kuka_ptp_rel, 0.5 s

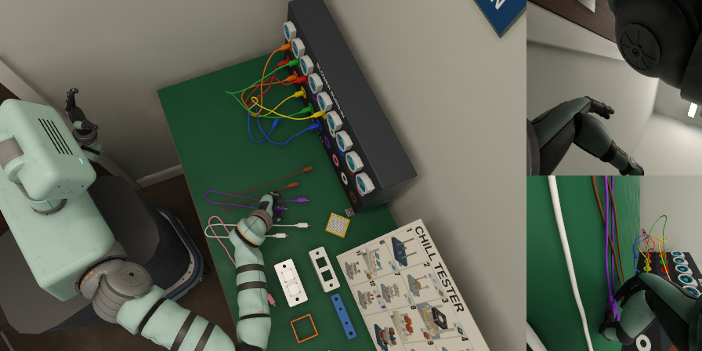R joints 56 83 -55 129 42 -52 26, 538 -249 803, 56 -32 -77, 51 86 1, 10, tips 15 23 90, 14 55 92, 5 37 62. L joints -30 24 -18 144 0 79 27, 238 228 1001, 48 -50 72, -5 -83 -55, 81, tips 13 10 103, 18 -89 104, 3 -90 105. Torso joints 135. Base. Camera 349 -425 1875, 18 25 -95, 81 -58 0

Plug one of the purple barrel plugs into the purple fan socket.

R: GRIP(1.3)
R: SET_thumb({thumb_x 0.2, thumb_y 5.4, thumb_z 0.0})
R: SET_index({index_x 1.0, index_y -7.2, index_z 0.6})
